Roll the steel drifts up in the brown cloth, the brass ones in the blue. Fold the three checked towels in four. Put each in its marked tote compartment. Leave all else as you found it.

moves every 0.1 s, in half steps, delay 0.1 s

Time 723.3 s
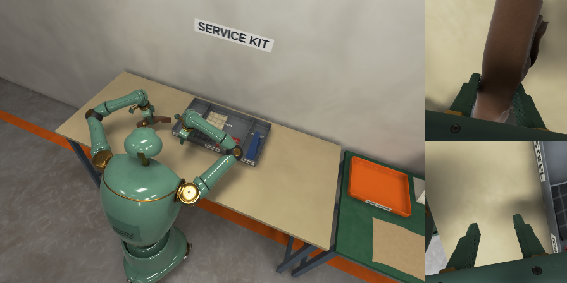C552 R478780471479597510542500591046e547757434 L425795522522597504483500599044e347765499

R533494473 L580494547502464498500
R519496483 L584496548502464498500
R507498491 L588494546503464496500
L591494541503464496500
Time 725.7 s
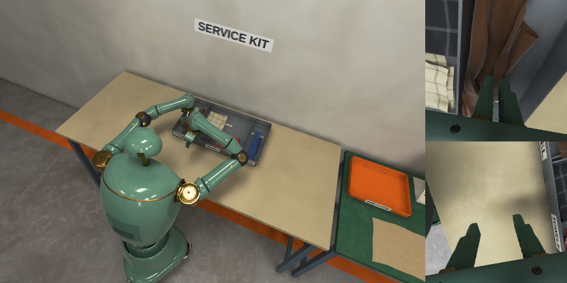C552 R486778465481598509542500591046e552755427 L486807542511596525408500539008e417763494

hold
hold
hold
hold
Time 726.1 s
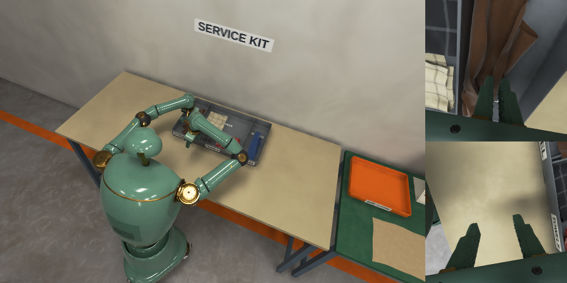C552 R486778465481598509542500591046e552755427 L485807542511596525408500539008e416763494

hold
hold
L493492481500500500522
L485486465498500500540
L482484459498500502523
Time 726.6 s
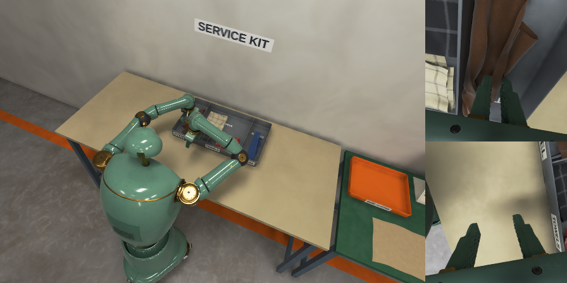C552 R486778465481598509542500591046e552755427 L485806541511596525408500539029e415762495

L483484457498500502526
L482484459
L482484459496500501521
L482486459
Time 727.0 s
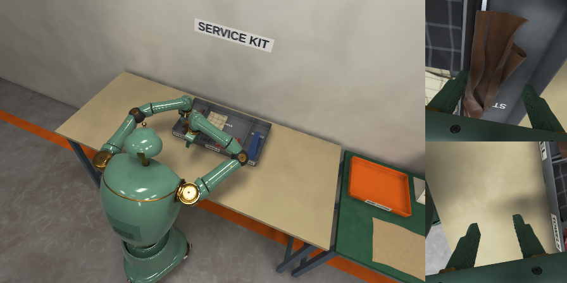C552 R486778465481598509542500591046e552755427 L481803532510596525408500539074e407759498

L484486461
L490490474
hold
L498500498
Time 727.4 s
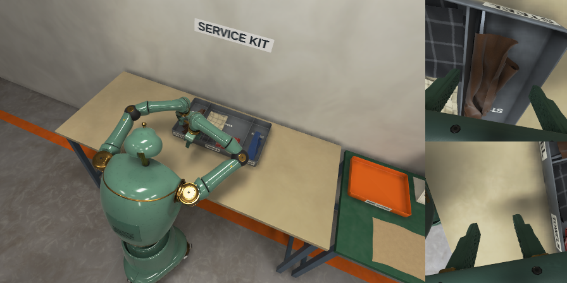C552 R485778465481598509542500591046e552755427 L478800525510597523408500539096e402755499

hold
L500498498
L502498498 B500501500
L507498497 B500503500
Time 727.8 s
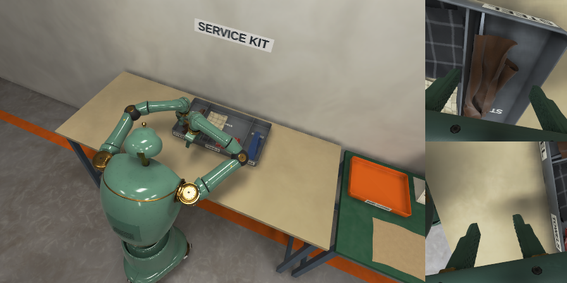C552 R486778465481598509542500591046e552755427 L478801525510597523408500539096e402755499

L509498495 B500505500
L511498494 B500507500
L515498492 B500509500
L520498491 B500511500
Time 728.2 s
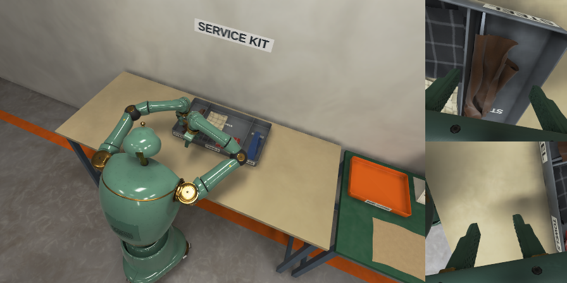C552 R484778466481598509542500591046e550755428 L478800525509597523408500539096e402755499

L522498491 B500512500
L524500490 B500513500
L526500488 B500514500
L528498488 B500515500
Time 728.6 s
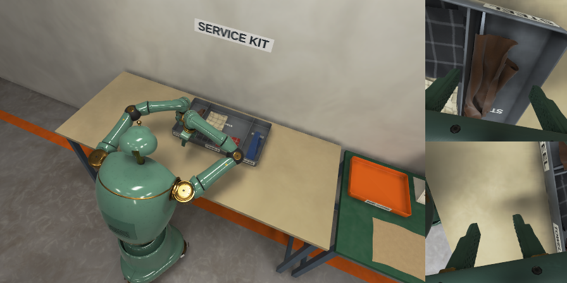C552 R479778468481598509542500591046e545755430 L478801525509597523408500539096e403755498

L528498488 B500516500
L528498488 B500516500
L528498488 B499516500
L528498488 B499515500
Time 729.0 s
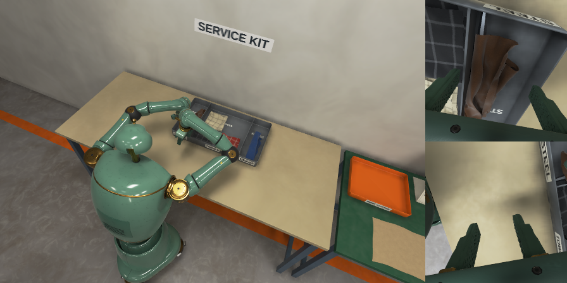C552 R472778470481598509542500591046e539755432 L478801525509597522408500539096e403756498

L524498488 B500515500
L524498490 B500514500
L522500491 B500512500
L520498491 B500511500
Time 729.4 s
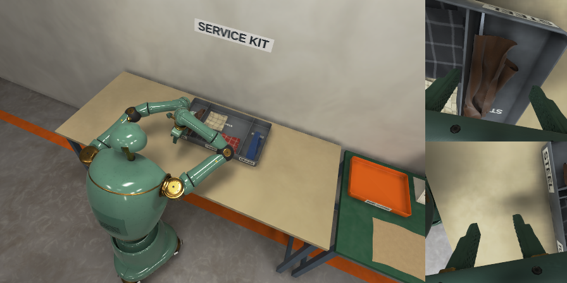C552 R466778472481598509542500591046e533755434 L478801525509597522408500539096e403757496

L517498493 B500509500
L511498494 B500507500
L509498495 B500505500
L507498497 B500504500
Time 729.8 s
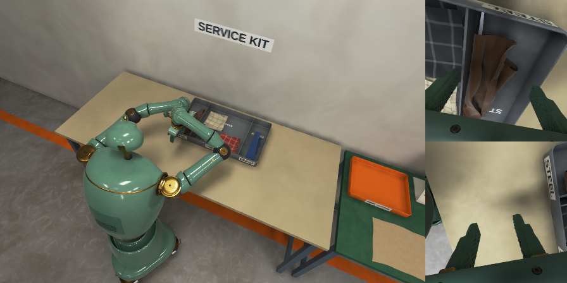C552 R463778474481598509542500591046e529755436 L478800525509597522408500539096e403757494

hold
hold
hold
hold
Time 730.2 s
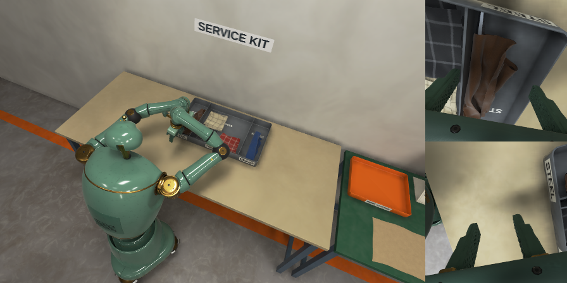C552 R462778474481598509542500591046e528755436 L478800525510597523408500539096e403757494

hold
R529498511500512502500 L496500499503500496491
R559498522499524504497 L494502499503500492482
R573496528499528504500 L494502499504500490500
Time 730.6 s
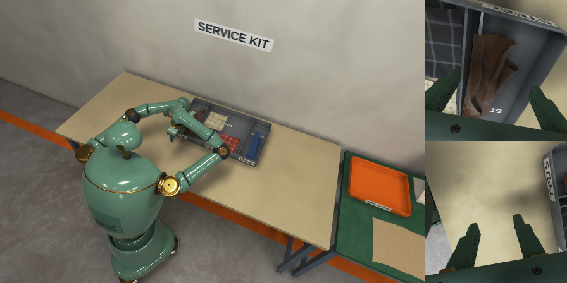C552 R464778475481598509545500589046e529756435 L478800525511597523408501539086e402757495

R571496527498528502500 L494500497504498490491
R569496527498528502500 L492500497502498490500
R571496527500530502497 L492500499504500490491
R571496527500530502500 L494502499503500492500
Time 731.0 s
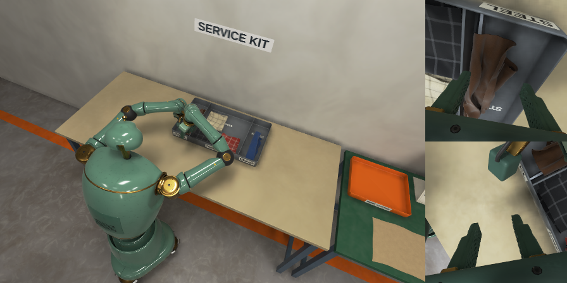C552 R480778481480597512563504577043e534758428 L476801525517595526408506538069e396757500

R568498529500528502500 L494502499503500492496
R553500539502530502500 L494502499501500492500
R537502550501532504500 L494504497501500492496
R527504557501532504500 L494504497501500494500
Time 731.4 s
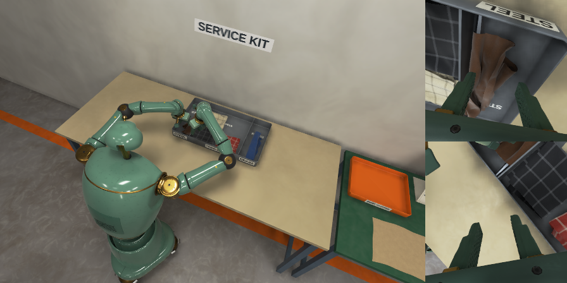C552 R494777488480597516579506561040e536759425 L475802525523593528408511539056e391757503

R525504557503532505497 L496504497501500496496
R528504555503532505500 L496502499501498494500
R527504557503532505500 L496502497501498494496
R525504557503534505500 L496502497503500494500
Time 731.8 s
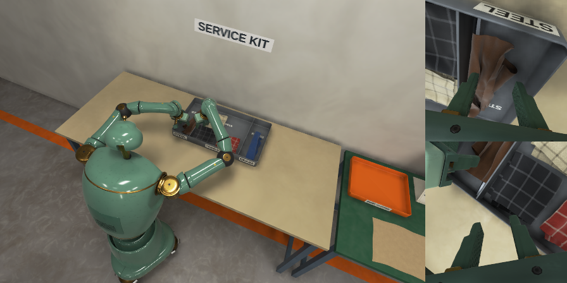C552 R501778501481596521591509541037e534760430 L474803524527592529409515538048e387758505

R525504557503534505500 L496504497503500494496
R527502557503532505500 L496504499501500494500
R525504559503532505500 L496504497501500494500
R512510563506532503500
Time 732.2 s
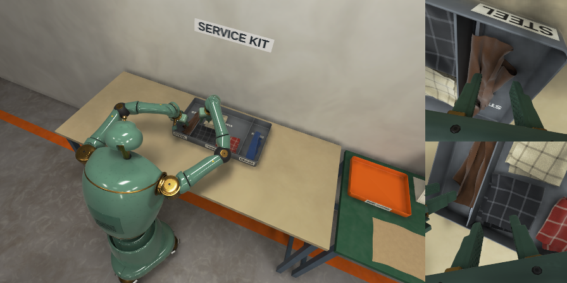C552 R508779513482595527598513517037e530761436 L474804524531590530409518538040e384759506

R498518566508530501500 L498502498502500498500
R489520567510530502500 L498502498502500498500
R489520569510530504500e470504534 L498502498502500498497
R489520569508530503500 L498502498500498498500
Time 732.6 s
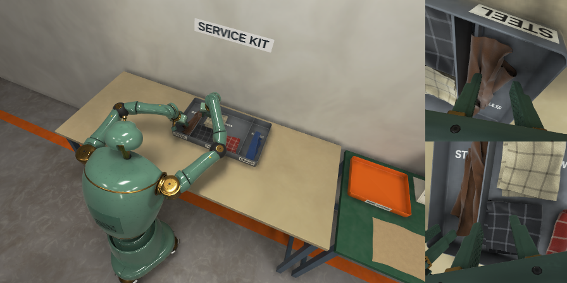C552 R509783527487593534599516494037e524763444 L473805524533589532410519538040e383760507

R489520569508530501500 L498502498500498498500
R489522569510530502500 L498502498502500498500
R487522567510528504500 L498502498502500498500
R477524553506518501500 L500502498
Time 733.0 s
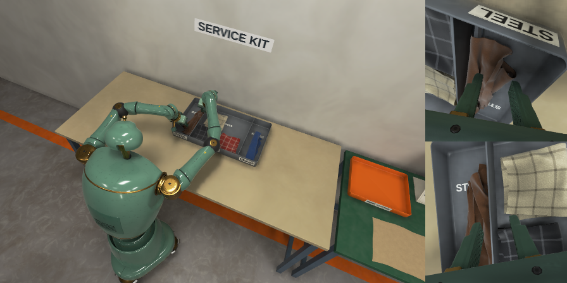C552 R508788542493591540594519473037e515763453 L473805524534588533410520538037e382760507

R466528537504508499500 L500502498
R461530530504504499500 L500502498
R463532529504504499500 L501502496
R463532529
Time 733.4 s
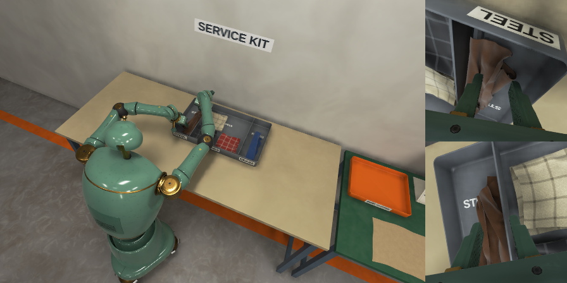C552 R503795552496590543591521465037e507765459 L473806524534588533410521538037e382760507

R463532529502504500500 L500502498
R463532527502504500500 L500502498
R466528525502504498500
R479516515 L498500498
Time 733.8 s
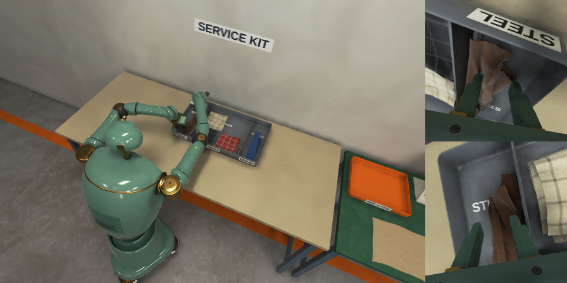C552 R495802558497590544590521463037e499769463 L474807523534588533410521538037e383761507

R491504505
hold
hold
hold
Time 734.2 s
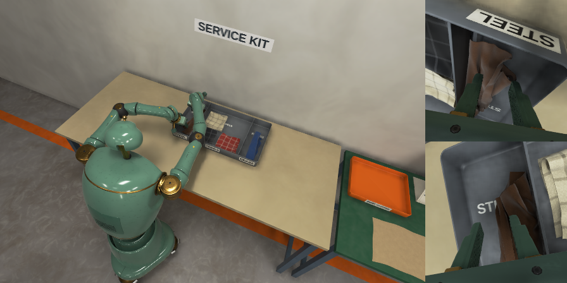C552 R492805560499589545590520462037e496769465 L474807523534588533410521538037e382761507

L500498498
R497506495499500496497 L500512498500500500491
R492524489494500485500 L503536496498502500500
R492530489491500480500 L502544498
R495522493492500485500 L502532498500500502500
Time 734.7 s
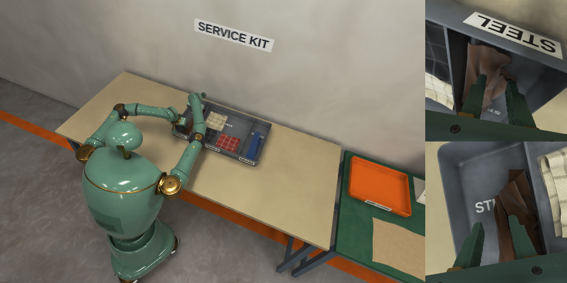C552 R491807559503590543591515461034e496770465 L474811523534588532410521538028e383763508

R497510495496500489500 L502518498
R501508496497500491500 L502514498
R500510498497500491500 L500516498
R498512498497500491500 L500516500500500502500
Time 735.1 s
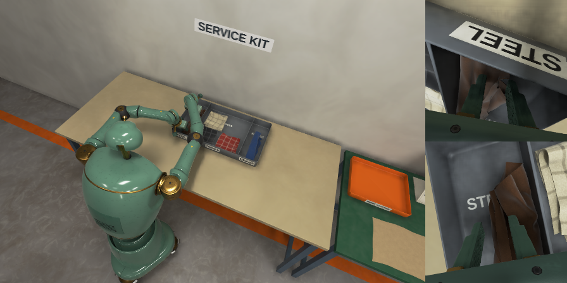C552 R491811559512591539592505461034e493771466 L474816523533589532410520538028e384766508

R498506498497500493500 L500512498
R498502498
hold
R500498498 L500500498500500500494
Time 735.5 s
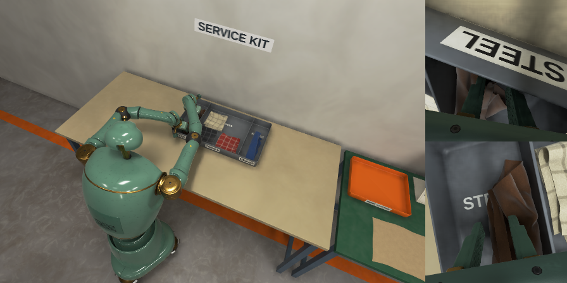C552 R491813558516591537592500461034e491772467 L475819523532589532410519538028e384768508

hold
hold
hold
L498500500500500500495
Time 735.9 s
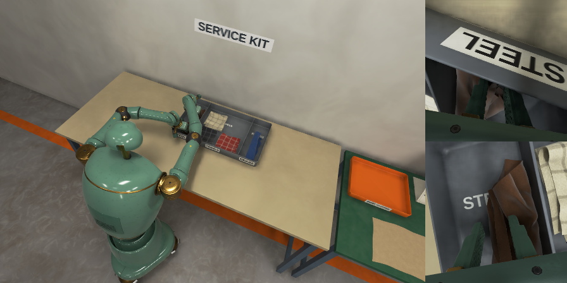C552 R491813558516591537592500461034e491772467 L475819523532589532410519538022e384768508

hold
L500498500
L500498500500500500494
hold
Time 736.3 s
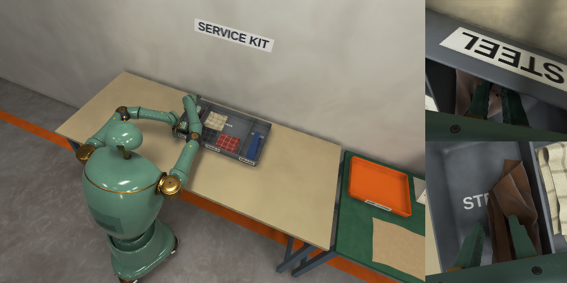C552 R491813558516591537592500461034e491772467 L475819523532589532410519538017e384768508

L498500500500500500496
hold
hold
L500500498500498500495
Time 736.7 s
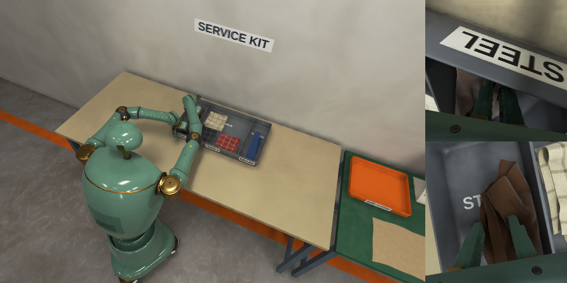C552 R491813558516591537592500461034e491772467 L475819523533589532410519539010e384768508

L500500498500498500495
L498502500500500500495
hold
hold
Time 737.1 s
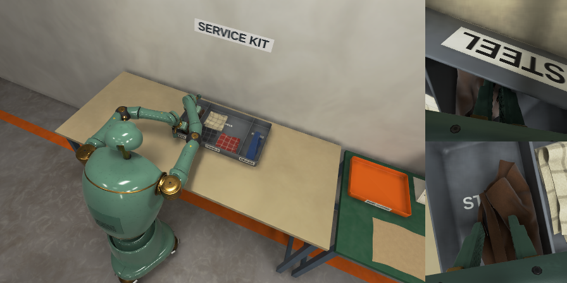C552 R491813558516591537592500461034e491772467 L475819523533589532410520538009e384768508

hold
hold
hold
L498500500500500502510
L498498498498500502519
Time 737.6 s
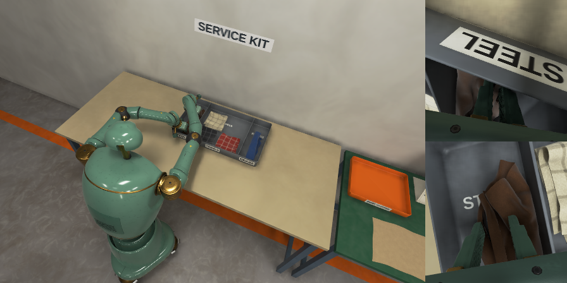C552 R491813558516591537592500461034e491772467 L475819523533589532410520539009e384768508

L498498498
L497498495498500502500
L493496493495500505500
L492496489495500507500
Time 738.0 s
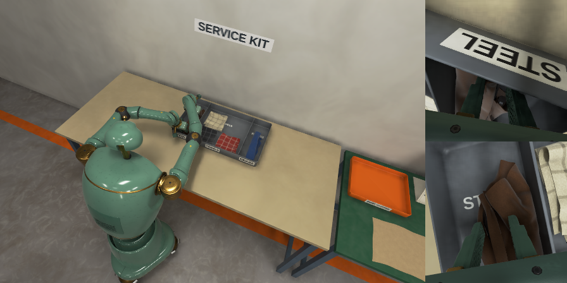C552 R491813558516591537592500461034e491772467 L474819522532590530410519538028e384768508

L492498485495502507500
L492498487495502507503
L493500493
L496504497498500502500
